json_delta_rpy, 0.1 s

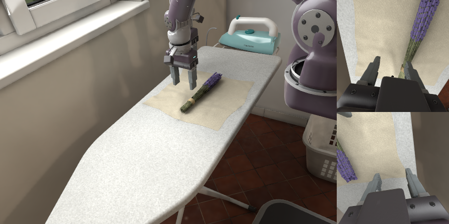R 581 -95 950, 1 0 -100, 100 0 1, 60. L 494 45 941, 0 -1 -100, -100 0 0, 60. Base. Camera -9 702 1445, 54 -59 -60, -79 -60 -12

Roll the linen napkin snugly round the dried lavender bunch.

{"right": {"position": {"x": 0.7, "y": 2.2, "z": -2.0}}, "left": {"position": {"x": 17.3, "y": 11.7, "z": -0.9}, "rotation": {"roll": 0.0, "pitch": -0.1, "yaw": 0.2}}}
